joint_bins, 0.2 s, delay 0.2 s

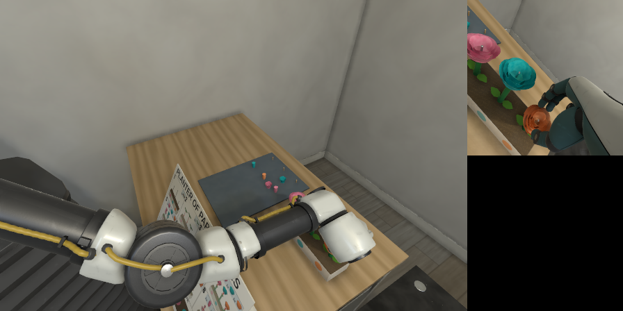R joints 25 49 46 62 -47 -26, 460 -659 130, 6 3 -100, 97 -23 5, 37, tips 15 20 125, 24 71 126, 6 73 125, -10 41 66, -22 39 59. Torso joints 449. Base. Camera 62 -609 697, 64 43 -63, 52 -85 -5

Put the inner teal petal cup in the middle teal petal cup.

116 139 153 129 121 149 90 128 128 128 128 128 128 128 128 128 128 128 128 128 128 128 128 128 128 128
